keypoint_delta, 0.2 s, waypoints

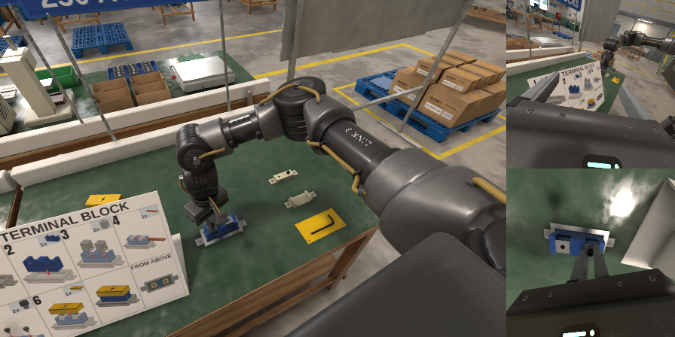R -122 615 374, 0 100 0, -67 0 -74, 12. L -530 340 37, 58 10 81, 81 -4 -58, 110. Head -29 46. Camera 1512, 0 72 70, 100 0 0

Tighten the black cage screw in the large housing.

R500501500494499492509499509 L500500500500500500500500500 E501500
